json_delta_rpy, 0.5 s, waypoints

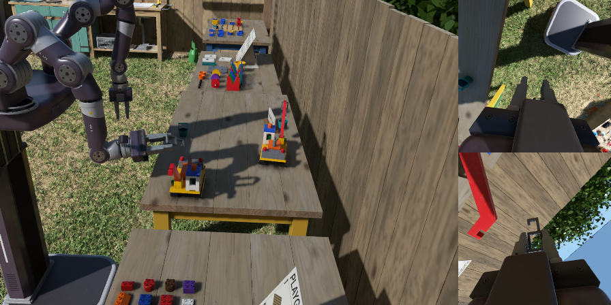R 540 -179 1081, 98 15 12, -20 79 58, 31. L 271 267 982, 0 0 -100, -98 -22 0, 30. Base. Camera 731 -1386 1677, 1 89 -46, 100 1 4

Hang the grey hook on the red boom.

{"right": {"position": {"x": 11.0, "y": -79.9, "z": -10.0}, "rotation": {"roll": -34.2, "pitch": 0.8, "yaw": 16.1}, "grip": 0.00}, "left": {"position": {"x": -2.0, "y": -2.0, "z": 0.0}, "rotation": {"roll": 0.2, "pitch": -0.5, "yaw": 0.0}}, "base": {"forward": -0.2, "left": 0.4, "turn_left": 0.0}}
